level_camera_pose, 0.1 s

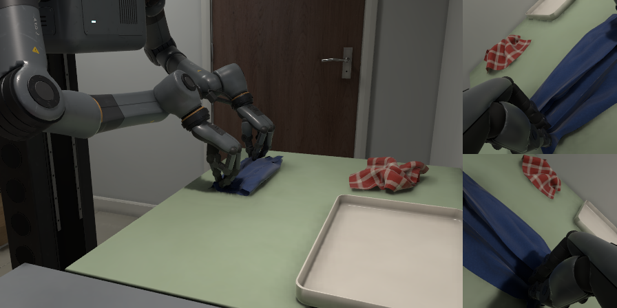R -19 311 936, -4 100 1, 97 4 -23, 0, tips 17 39 124, 24 52 125, 6 48 125, -13 41 57. L 64 310 1141, -5 100 1, -83 -4 56, 0, tips 16 -36 125, 24 -50 125, 6 -48 125, -13 -41 57. Base. Camera 333, 0 26 97, 100 0 0
R495578484496600501597504477000t500500500i500500500m500500500r500500500 L516578535495600501417496556000t500500500i500500500m500500500r500500500 B500500500

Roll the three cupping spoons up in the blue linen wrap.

R497573482488599504597512477000t505538479i498477489m500481487 L519573534488599504417488555000t507457477i498522489m500519488r500499499
